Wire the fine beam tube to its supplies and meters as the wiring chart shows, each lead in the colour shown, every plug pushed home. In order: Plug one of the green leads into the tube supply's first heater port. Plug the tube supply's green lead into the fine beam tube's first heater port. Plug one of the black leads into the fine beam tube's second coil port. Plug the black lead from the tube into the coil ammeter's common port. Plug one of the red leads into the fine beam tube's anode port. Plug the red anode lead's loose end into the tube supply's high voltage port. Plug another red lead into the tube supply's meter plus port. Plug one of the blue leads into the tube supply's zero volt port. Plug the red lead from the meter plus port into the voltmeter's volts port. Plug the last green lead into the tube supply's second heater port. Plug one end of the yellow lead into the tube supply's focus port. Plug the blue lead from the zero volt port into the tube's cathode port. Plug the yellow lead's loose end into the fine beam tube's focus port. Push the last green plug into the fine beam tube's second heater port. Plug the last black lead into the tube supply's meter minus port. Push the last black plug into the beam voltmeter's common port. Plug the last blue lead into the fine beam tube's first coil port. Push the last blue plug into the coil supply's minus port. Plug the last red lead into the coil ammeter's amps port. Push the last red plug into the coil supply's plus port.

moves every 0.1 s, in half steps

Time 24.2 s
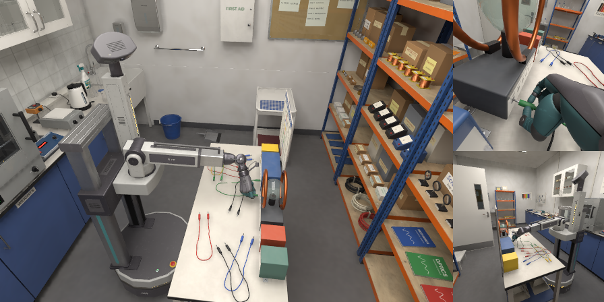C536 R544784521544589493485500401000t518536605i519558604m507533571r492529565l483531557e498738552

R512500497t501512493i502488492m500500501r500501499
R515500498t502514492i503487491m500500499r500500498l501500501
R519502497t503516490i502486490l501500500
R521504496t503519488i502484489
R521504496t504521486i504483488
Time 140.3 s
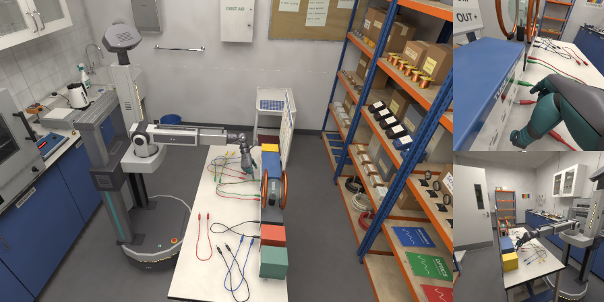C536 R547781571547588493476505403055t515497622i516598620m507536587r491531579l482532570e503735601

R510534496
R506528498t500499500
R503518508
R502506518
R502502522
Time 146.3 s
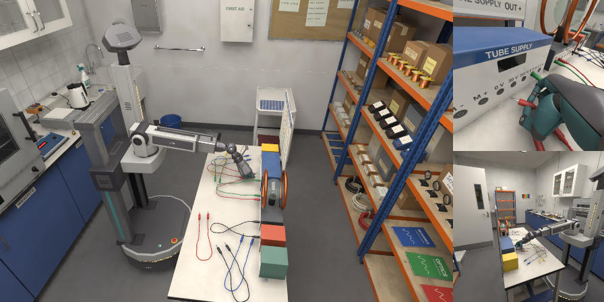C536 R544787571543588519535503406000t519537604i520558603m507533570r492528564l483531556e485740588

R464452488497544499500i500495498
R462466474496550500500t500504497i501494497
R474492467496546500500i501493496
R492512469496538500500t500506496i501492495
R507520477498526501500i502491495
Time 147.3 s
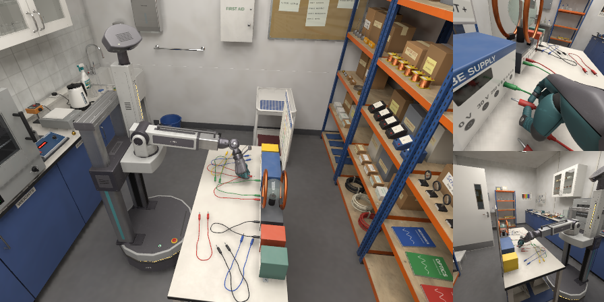C536 R538784562547588495490500400000t518536604i519558603m507533570r492529564l483531556e489738594

hold
hold
R513500499500504504500
R527500497501506509500
R533500496502506511500
R531502497503506508500
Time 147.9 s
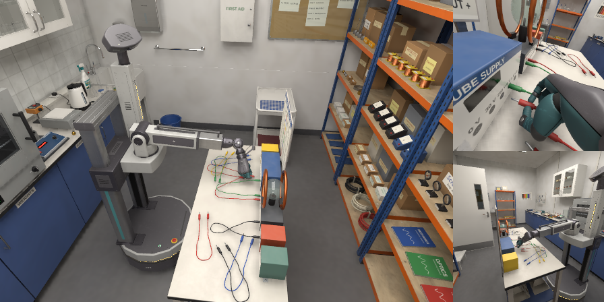C536 R542784562542591494487500401000t518536604i519558603m507533571r492529565l483531557e497737594

R524502497500504504500
R519500497499500503500
R515500498
R511500498
R506500498
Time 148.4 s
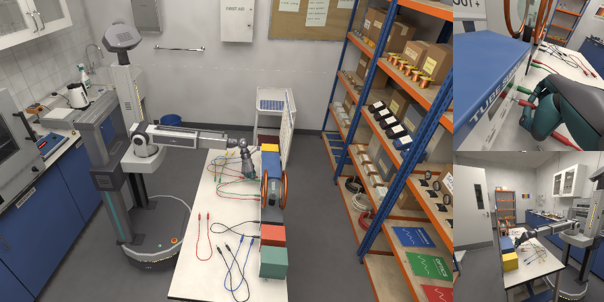C536 R547784562540592494485500401000t518536604i519558603m507533571r492529565l483531557e503737593

hold
hold
R503500498t501504497i501495497m500500501r499500499l500500502
R505500497t501508495i502491495m500500502
R511500498t501510493i502489493m500500501
R515500498t502513492i503487492l501500501
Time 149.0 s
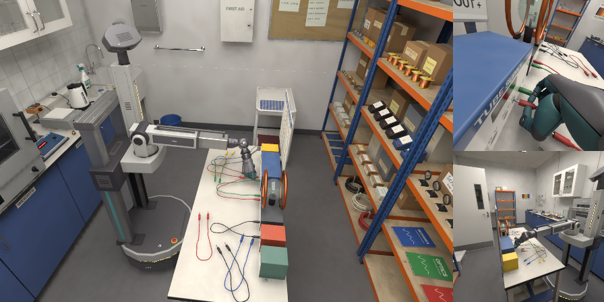C536 R548784561540592494485500401000t518537604i520558603m507533572r492529565l483531557e504737593

R519502497t503515490i503485490m500500499r500500498l501500500
R521504496t503518488i503484489m500500498
R521502496t504520486i504482487
R522502498t505522483i505481485
R519504497t507523482i505481485
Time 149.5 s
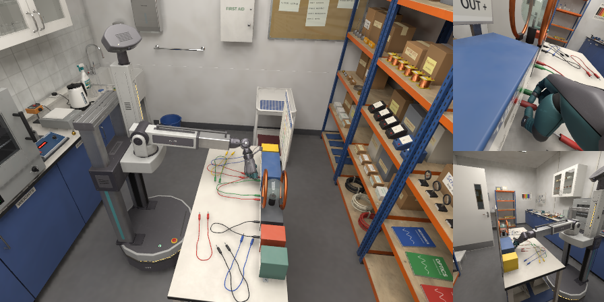C536 R551784561540591494485500401000t515537604i520556602m507533570r492529565l483531557e508737593

Ri504481486
Rt505522482i504481485
hold
hold
R503504498t503512492i502489493r500500499
R499504498t501500500i499500500r500500501
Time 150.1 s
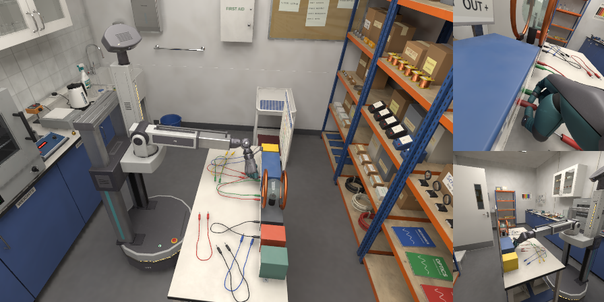C536 R552784561540591494485500401000t515538604i520556602m507533570r492529565l483531557e508737593

R497504499t500499500i500501500r499500500
R499502498t500499500r500500499
R494488499t500499500r500500499
R487474499502500499500t500498499i500501500
R475464502500500493500t500495499i499504501m500500501r500500501l500500501
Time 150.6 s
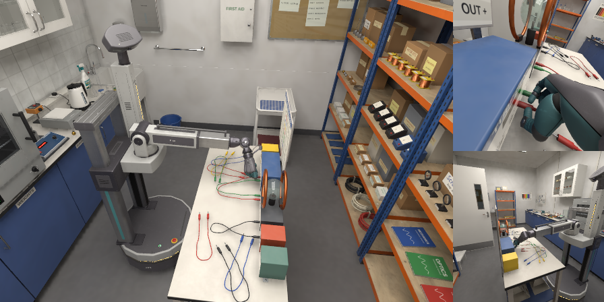C536 R550781561540591494486500401000t516535605i520558602m507533570r492529565l483531557e506734593

R466464503498500489500t500492500i498508502m499501508r500500504l500499505
R469474503499500491500t501494501i498508503m499501511r500499506l500500508
R479484501498500494500t502497500m499500508r499502508l500500506
R490492499m500502507r499502506l499502508
Rt501500499m500503506r499502505l500502506
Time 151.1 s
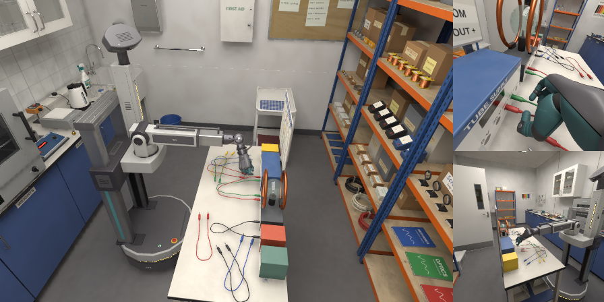C536 R543774562547588493486500401007t517528605i518567605m506533580r492530574l482530565e496730594

hold
R502502499r500501502
Rm500501502r500501501l500501502
Rl500501502
R493500507501504502500
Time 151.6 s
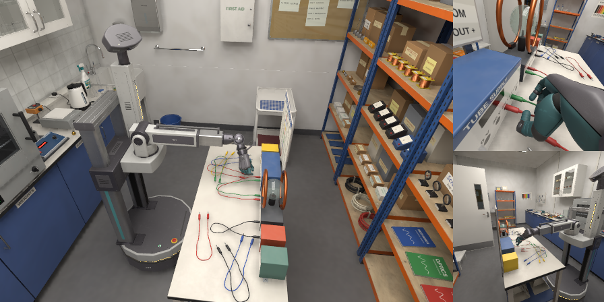C536 R543775562546588493485500401009t518528604i518567605m507536586r491532578l482532570e496731594

R481500522501512502500
R462502541502522503500l500500501
R441504564503532508500
R433508571503534508500
R441516564503530508500
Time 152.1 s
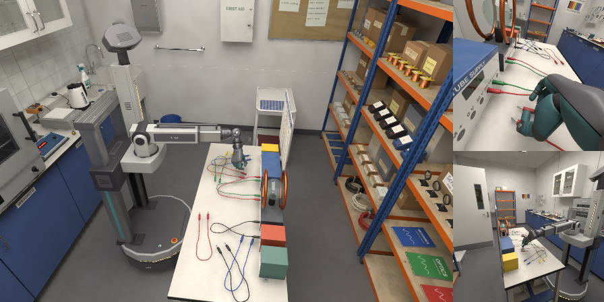C536 R529776576540590484462500408009t518528604i518567605m507536586r491532578l482532570e493730607

R456524547503522508500
R475528528
R489522512
R495510503
hold
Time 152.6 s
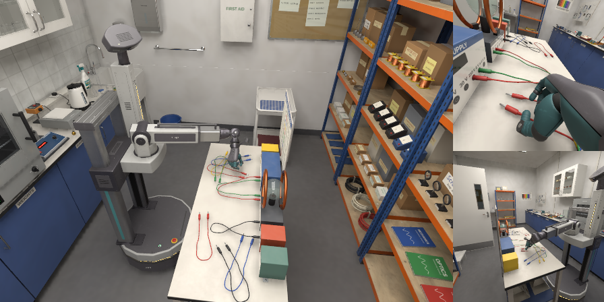C536 R523781582536591482455500411009t518528604i518567605m507536586r491532578l482532570e490734614

hold
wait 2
R512512493500502496500i500499500
R523526488500504493500t500504499i501496499m500500499r500499499l501500500
R528536485501506490500t500501500i500499500m500500501r500499500
R528540485501506490500t500503499i500497499m499500500r500499499
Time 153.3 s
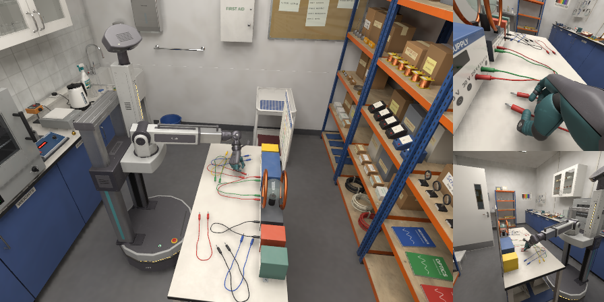C536 R528785580540590481453502412006t518530604i518565605m507536586r491531578l482532570e494738613

R520536490500502493500t501506498i501494497m500499497r500499496l501500498
R510532496t500499500i500499500m500500501r500500499l500500501
R502526499t500499501i500501501m500500501
R502520499
R502516499i499504502r500500501
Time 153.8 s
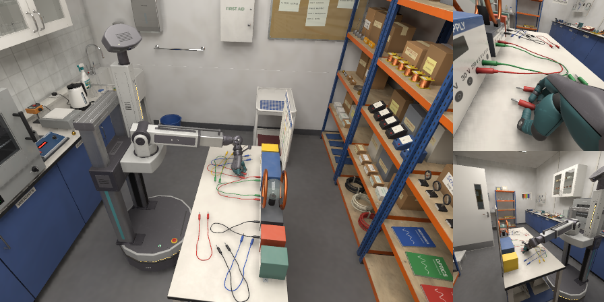C536 R530792578543588480452503412003t518531603i519561603m506536586r491531578l482532570e495745612

Rt499502501i499499502
Rt499504501i500498501
Ri500498502
Rt499504501i500498501
Rt498500501i499501502r500500499
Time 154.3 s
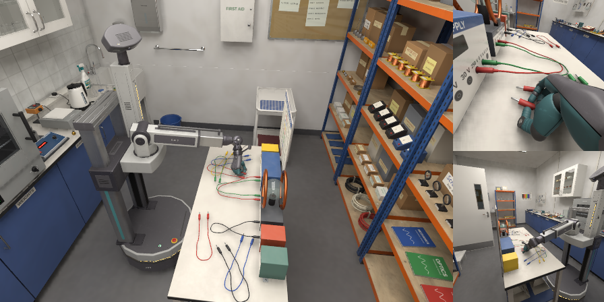C536 R530792579543588480452504412000t519534603i519559602m506536586r491531579l482532570e495745612

Rt499504499i500497500m500500499r500500497l501500499
Rt499508497i501493497m500498496r500499496l501499497
R502514499t500511496i502491496r500499496l502499496
Ri502491496m500498496r500499496l502499496
Rt499510496m500498496r500499496l502500496
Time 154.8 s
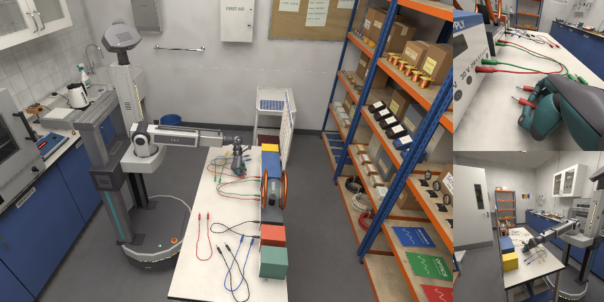C536 R530793579543588480452503412000t520536602i520558602m506534583r491531576l483531567e495745612

Rm500499496r500499496l502500496
Rm501499496r500499496l501499496
Rm501499496r500499496l501499496
R503506498m500499496r500499496
R503492498m500499496r500499496l500500498
